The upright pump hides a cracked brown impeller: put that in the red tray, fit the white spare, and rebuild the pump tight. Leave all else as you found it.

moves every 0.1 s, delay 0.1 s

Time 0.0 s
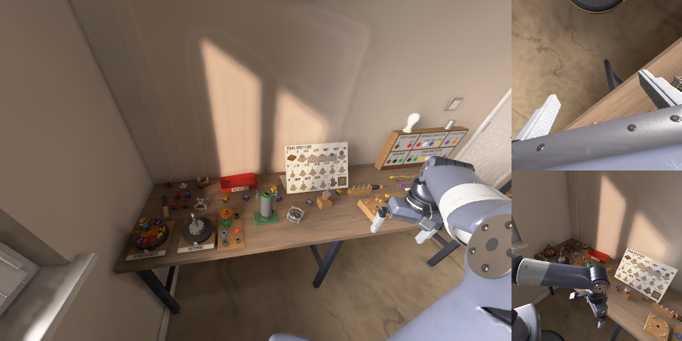C536 R605619326500600499405500530110e557534262

hold
B502503502
B506512508
B512524516
B517536524
R498500502 B521545531
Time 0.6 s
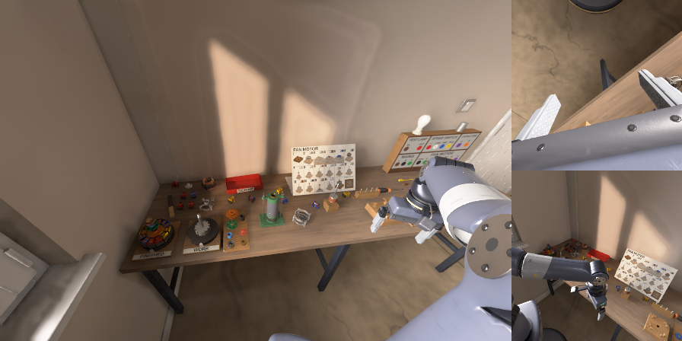C536 R605619326499600500405500530110e556534262

B524551535
B526556538
B527557540
B526556539
B524552536
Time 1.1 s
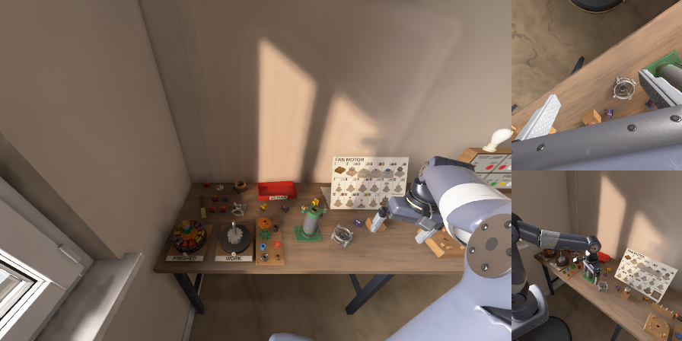C536 R605619326500600499405500530110e557534261

B521546531
B518537526
B513526518
B507514510
R502499497
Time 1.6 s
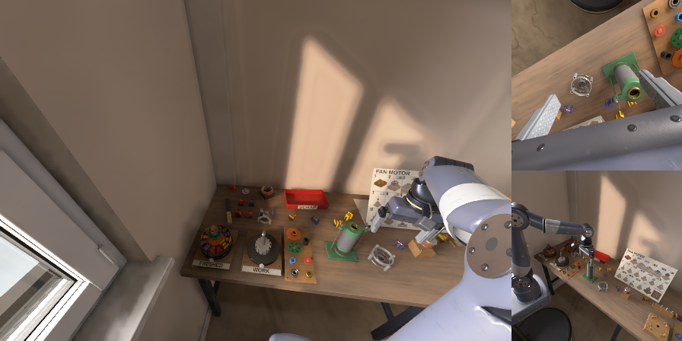C536 R605619326500600499405500530110e558534261

hold
B500501501
B501503502
B502504502
B503504502
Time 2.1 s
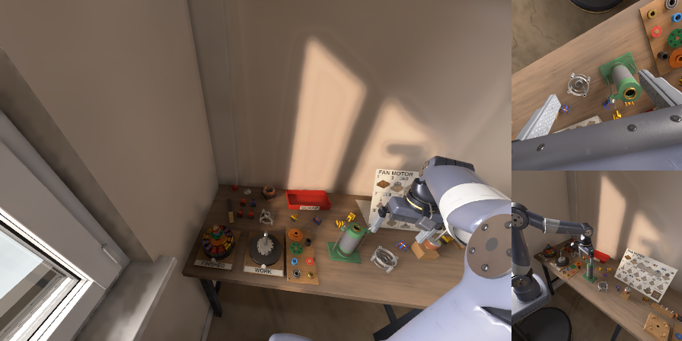C536 R605619326500600499405500530110e557534262

B503505503
B503506504
B503506505
B503506505
B503507505
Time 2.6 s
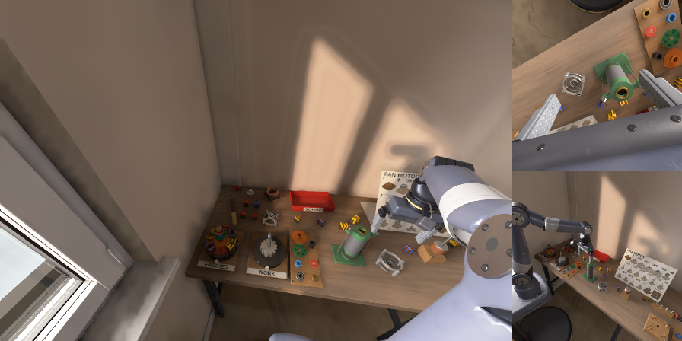C536 R605619326500600499405500530110e557534262

B504508505
B505509506
B505509506
B504509506
B504509506
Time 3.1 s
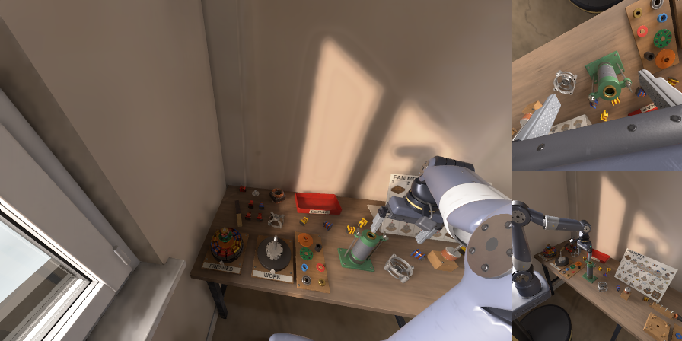C536 R605619326500600499405500530110e557534262

B505509507
B505510507
B505510507
B505510507
B505509507
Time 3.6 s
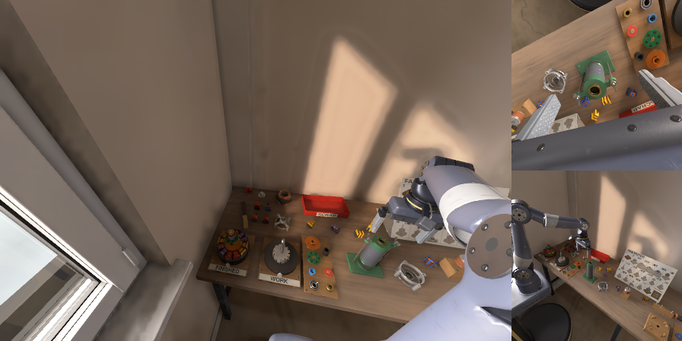C536 R605619326500600499405500530110e557534262

B504509506
B504509506
B504509506
B505508506
B504508505
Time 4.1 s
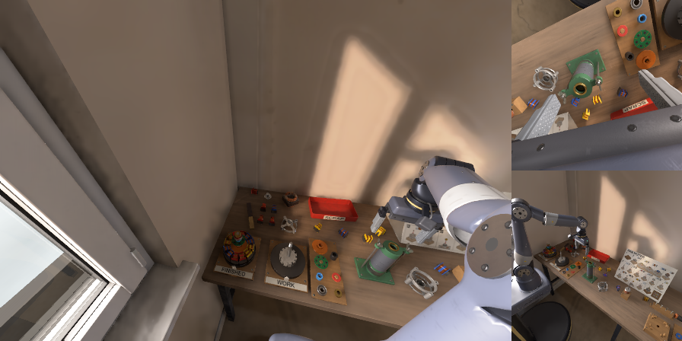C536 R605619326500600499405500530110e557534262

B504507505
B503507505
B503506504
B503506504
B503505503
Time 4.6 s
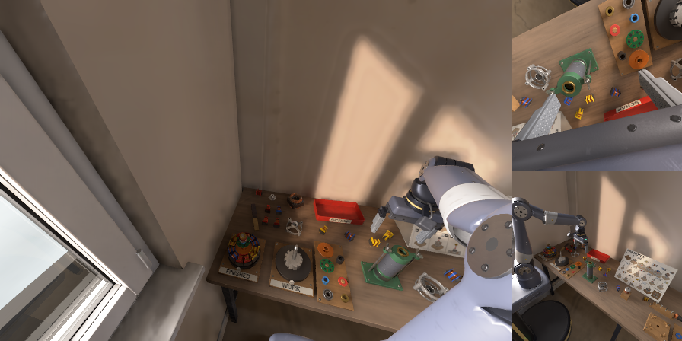C536 R605619326500600499405500530110e557534262

B502504503
B501503502
B501502502
hold
hold
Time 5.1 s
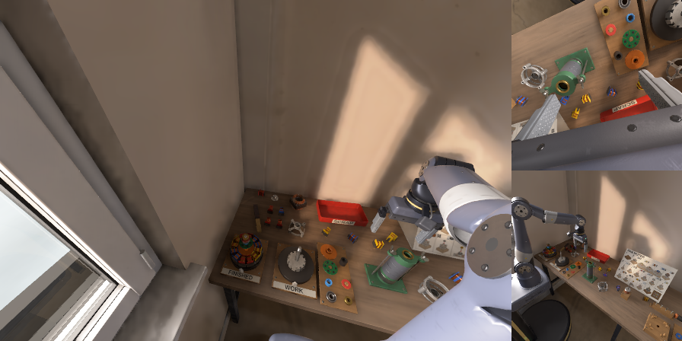C536 R605619326500600499405500530110e557534262

hold
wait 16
B503500500
B513500500
B526500500
B532499500
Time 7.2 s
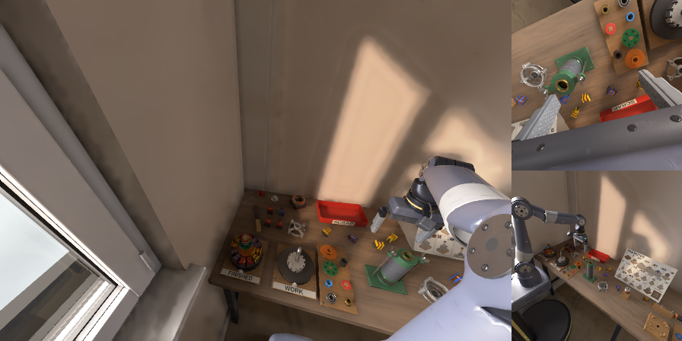C536 R605619326500600500405500530110e558534264

B525499500
hold
hold
hold
hold
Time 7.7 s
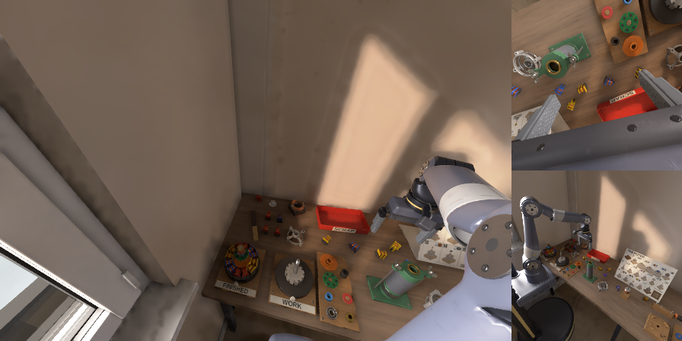C536 R605619326500600499405500530110e557534262

hold
hold
hold
R501506498500505500460
R503514497500512500460
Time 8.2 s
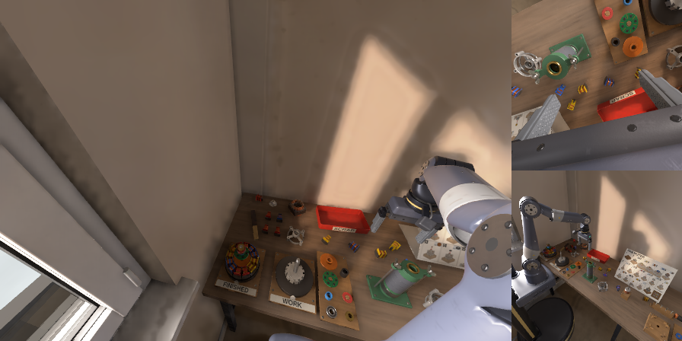C536 R605620326500600499405500533106e557534262

R506523496500523500460
R508528494500533500460
R510521492500541500460
R512510491501546499464
R512503491501549499500
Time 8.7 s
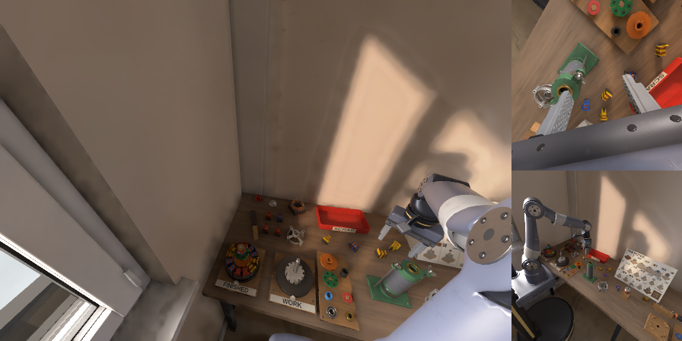C536 R610631322500600500444500583061e560535264

R511500491501549500500
R511500492500544500500
R509500493500538500500
R506500495500527500500
R504499497500516500500
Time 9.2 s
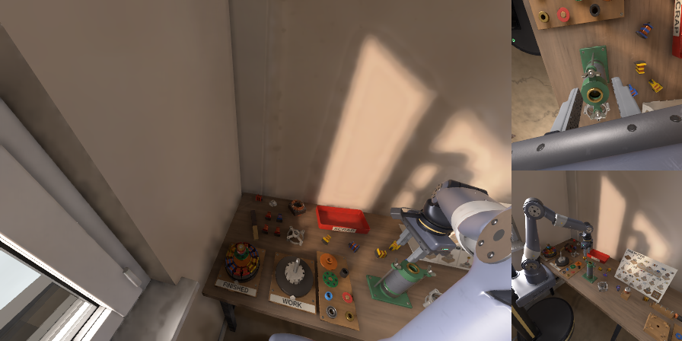C536 R615631319500600500515500599043e562536264

R502499498500508500500
hold
hold
hold
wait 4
R498501497500497500500
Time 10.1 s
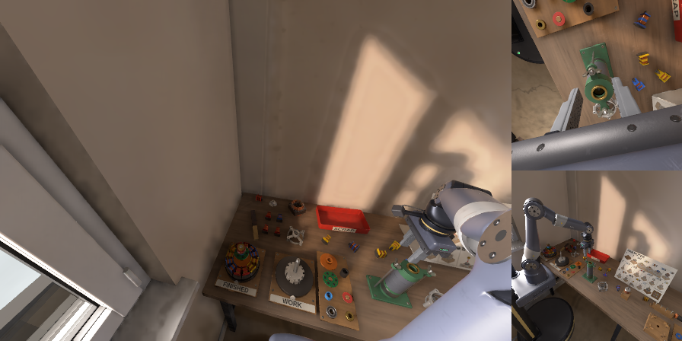C536 R615631318500600500522500598043e562536263

R497505496500494500500
R496516496500493500500
R496527496500493500500
R497530497
R499525499
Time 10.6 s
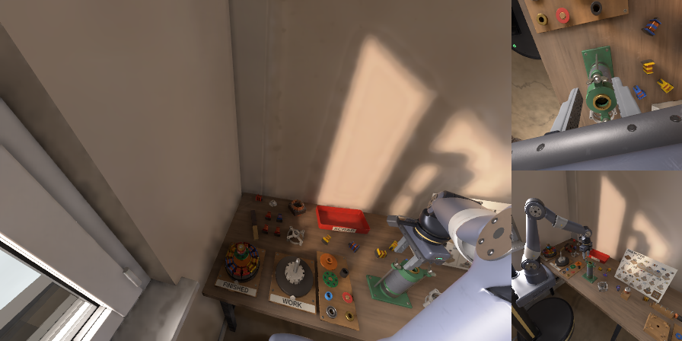C536 R614639317500600500512500599043e563536264

R500517500500499500500
R500509500501499500460
R500504499501500500460
R500500499500500500463
R500500498
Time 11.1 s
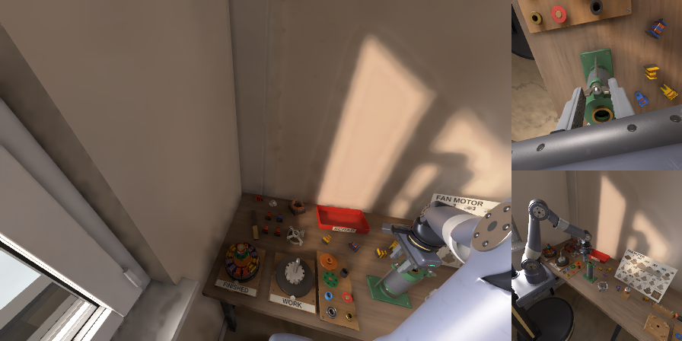C536 R614646317500600500511500599033e566537267

R500500498500497500500
R500500498499478500500
R500500498499462500500
R500500498499470500500
hold
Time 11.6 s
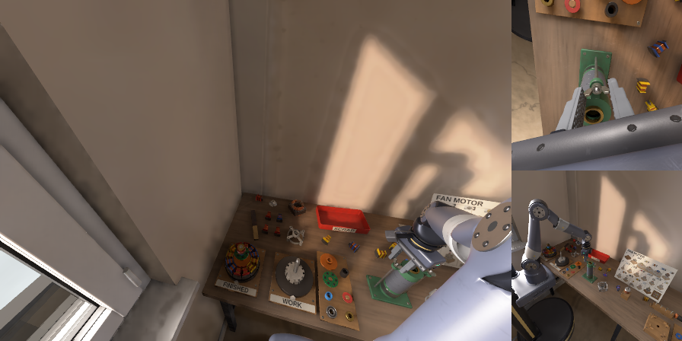C536 R614646317500600501473499596033e566537267

hold
hold
R500500498499475499500
R500500498499450499500
R500500498499441499500
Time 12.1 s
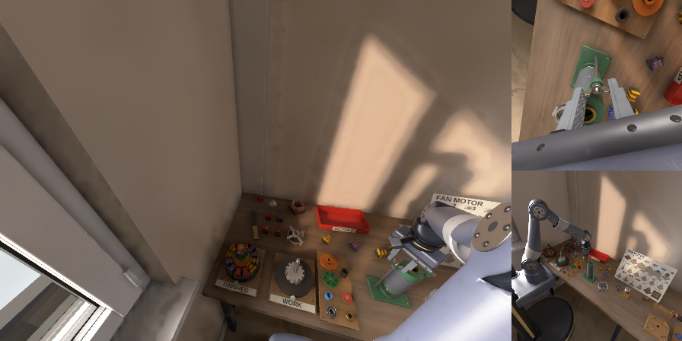C536 R614646317500600501440499580033e566537267

R500500498499440499500
R500500498499439499500
R500500498499440499500
R500500499499439499500
R499500499499444498500
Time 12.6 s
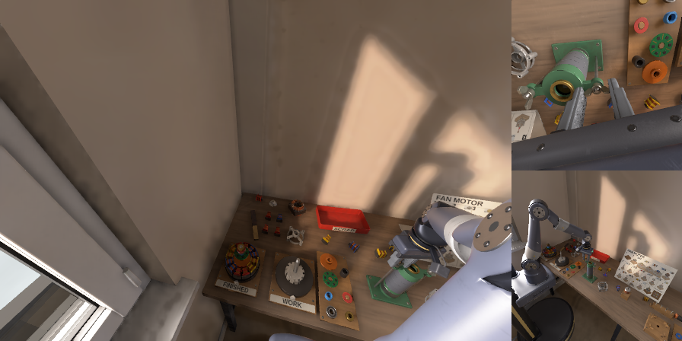C536 R614646317499600501400499492033e566537267

R499500499499465498500
R499500499500488499500
hold
R499500499500500500500
hold
R499500499500496500500
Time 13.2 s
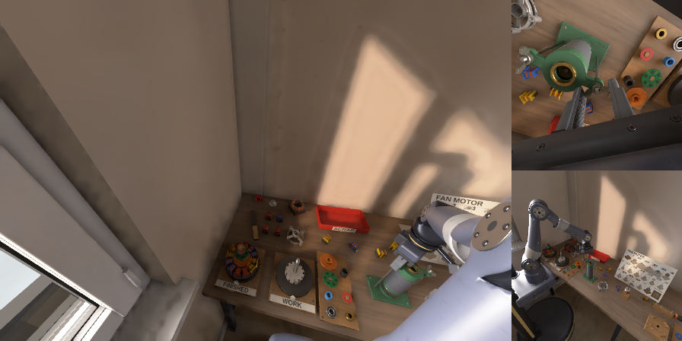C536 R614646317500600500413500451033e566537267

R499500499500478500500
R500499499500458500500
R500499499500447499500
R499499499500445499500
R499499499500445499500
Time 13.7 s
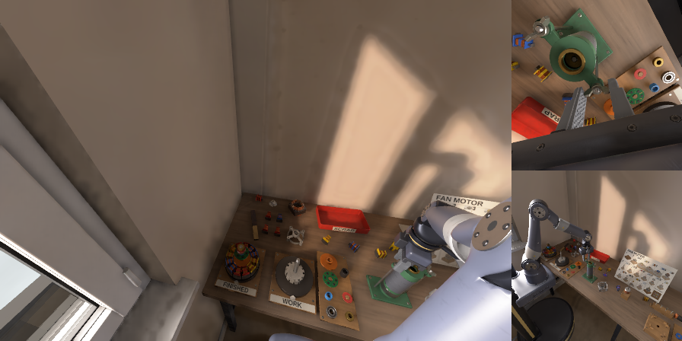C536 R614646317500600500459500409033e566537267

R499498499500445500500
R499498499500445500500
R499498498500449500500
R499498498500468500500
hold
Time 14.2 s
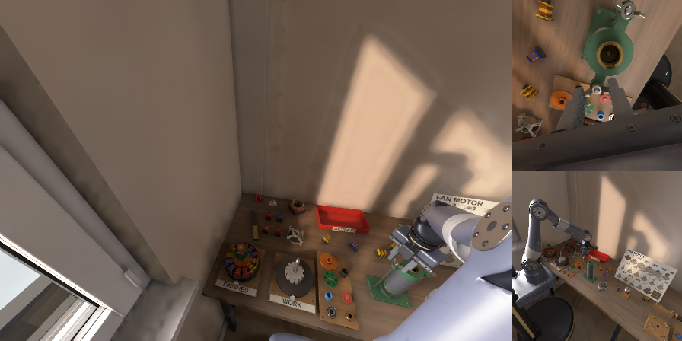C536 R614646317500600500552500415033e566537267

hold
R499498498500500500500
hold
R499498498500500500510
R499498498500501500509
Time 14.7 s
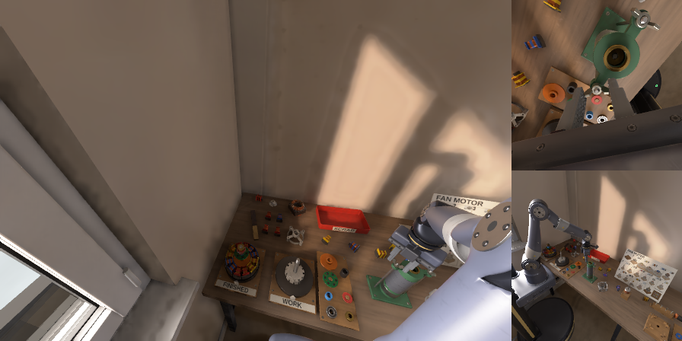C536 R614646317500600500556500417034e566537267

hold
hold
R501499501
R506498504
R510498505
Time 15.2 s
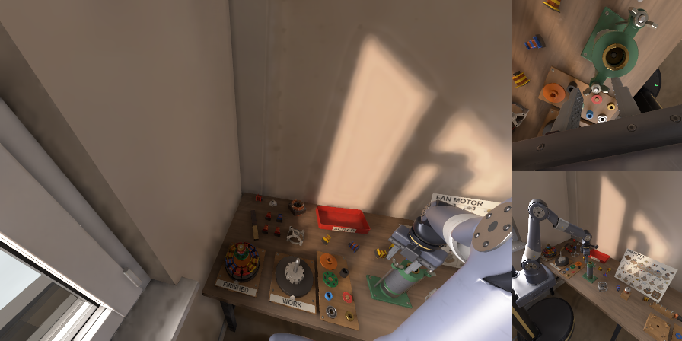C536 R615645317500600500555500417042e566537268

R512498500
R509499492500501500500
R496499487500506500500
R484499480499511500500
R483499476498513500500
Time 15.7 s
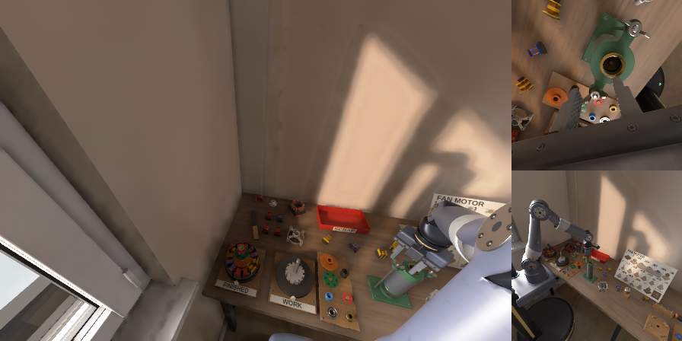C536 R615645315499600501550501413044e567537266

R490499480499514500500
R498500485499514500500
R505500487500514500500
R511500493500514500500
R514499498500514500500
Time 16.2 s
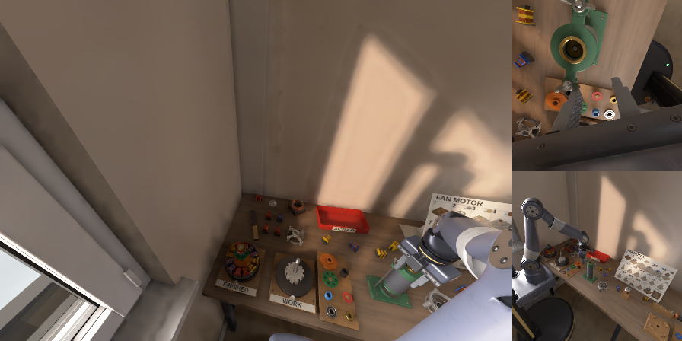C536 R614644307500600500523500403042e563535262

R513499505500513500500
R510499509500514500500
R503500512500514500500
R495500513500514500500
R488499512500514500500
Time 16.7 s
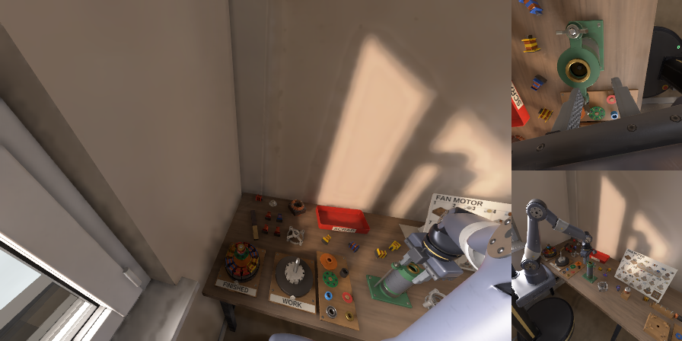C536 R618644311499600500499500400042e566537264

R482500509500514500500
R479500503500514500500
R480499497500513500500
R485499492500513500500
R490500489500514500500
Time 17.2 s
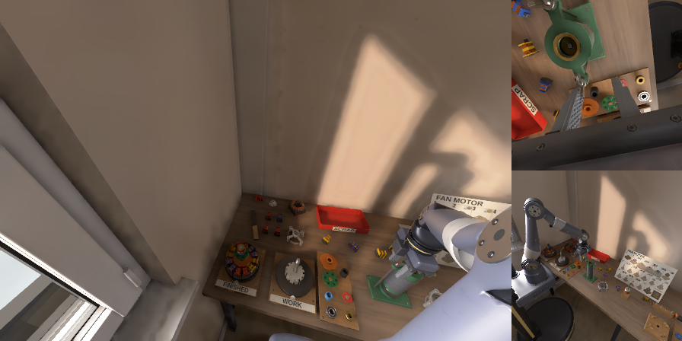C536 R609644313500600500474500404042e562536264

R498500486500514501500
R505499487500514501500
R511499491500514500500
R514500495500514500500
R513500502500514500500
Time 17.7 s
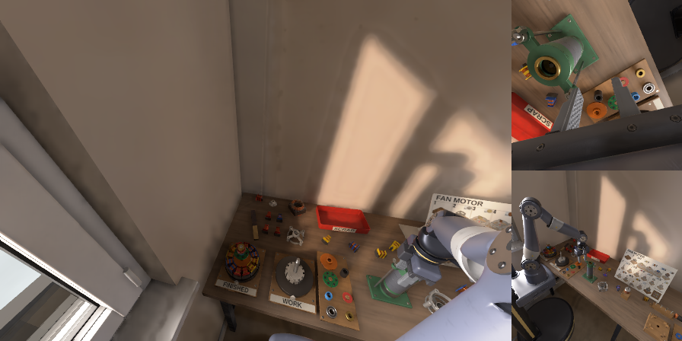C536 R611644307500600500447500415042e561535261

R510500509500514500500
R503499514500514500500
R497499517500514500500
R491499517500514500500
R486500515500514500500
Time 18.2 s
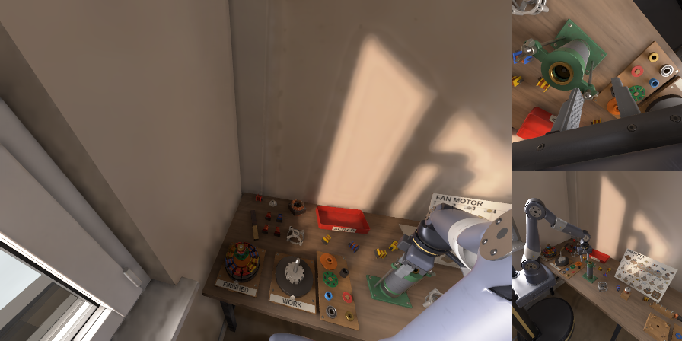C536 R612644314500600500426499433042e563536265

R482500509501514500500
R483500502501513500500
R487500495500513500500
R491500492500513501500
R501499500500508501500
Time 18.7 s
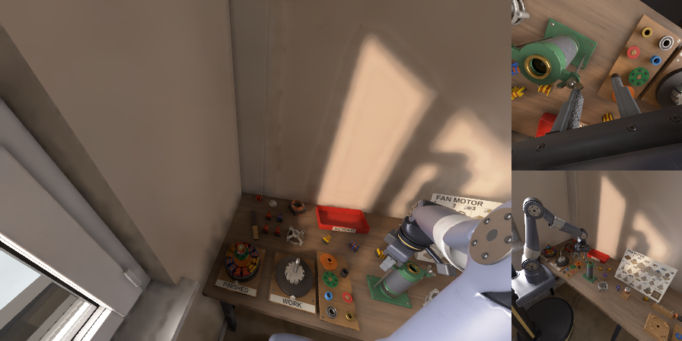C536 R604644315500600500412500453042e560535263

R510499511500503500500
R518500513
R522500508
R518501498
R510502489
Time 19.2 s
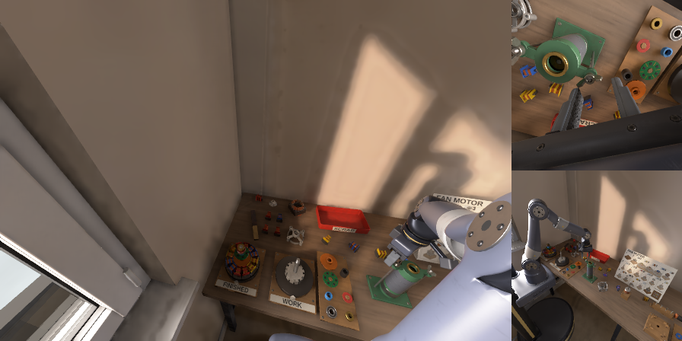C536 R612644319500600500410500456042e565537268

R504502490
R501500496
hold
hold
R500500500500500500460
R500500500500500500460
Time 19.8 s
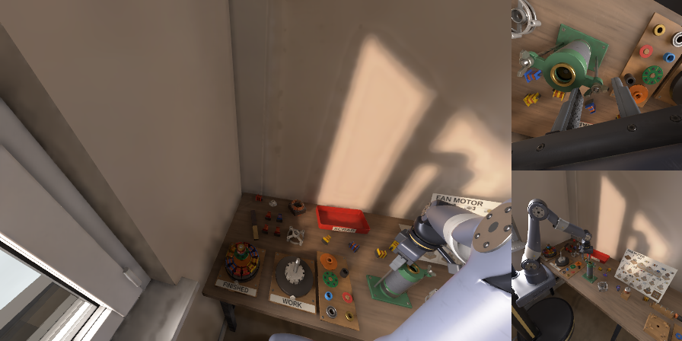C536 R614645317500600500410500456040e565537267

R500500499500500500464
hold
R499500499500496500500
R499500499500476500500
R499500499500455500500
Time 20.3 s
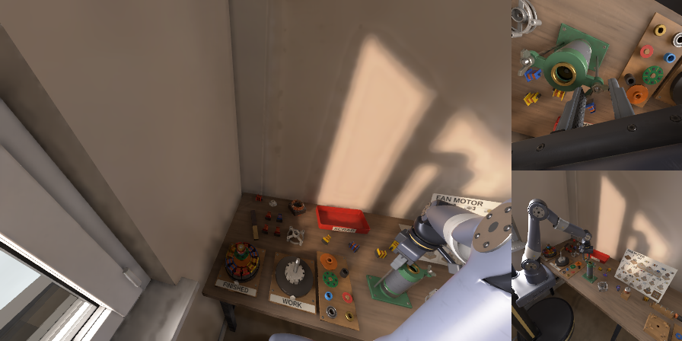C536 R614645317500600500411500454033e565537267

R499500499500445500500
R499499499499442500500
R499498499499442499500
R499497499500447500500
R499497499500466500500
